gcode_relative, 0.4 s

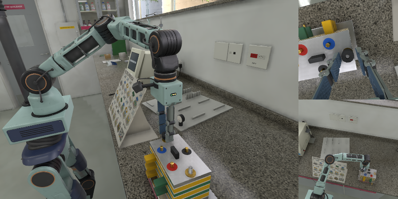R 445 -367 175, -1 1 -100, -6 100 1, 39. Base. Camera 268 -787 498, 27 87 -41, 95 -32 -7

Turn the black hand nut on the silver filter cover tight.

G91 G1 X-0.1 Y0.0 Z0.9 A-0.2 B-0.9 C49.2 S38.6
